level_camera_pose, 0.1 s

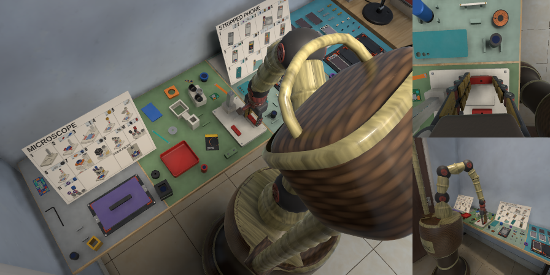R 246 1244 745, 8 99 11, 60 4 -80, 55. Base. Camera 2092, 3 89 46, 100 -3 0
R561811436508599511560504420055 B500500500

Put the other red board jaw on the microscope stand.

R562811436505600505560501420046
